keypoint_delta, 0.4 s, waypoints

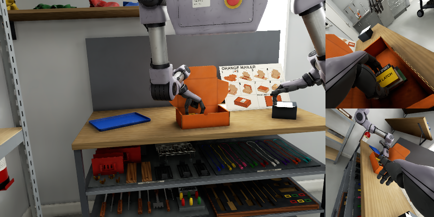R 538 288 1184, -29 95 12, -88 -31 36, 0, tips 56 104 74, 23 78 125, 5 73 129, -13 74 121, -40 102 103. L 152 364 1342, 0 100 0, -99 0 -12, 50, tips 15 -13 124, 23 -78 126, 5 -78 126, -12 -43 55, -28 -40 50. Base. Camera 1214, -1 23 97, 100 4 0

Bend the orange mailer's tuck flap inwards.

R500500500t499501500i500500500m500500500r500500500l500501499 L500500500485500498514500502t500507500i501493500m500491500r500501505l501502505 B500500500
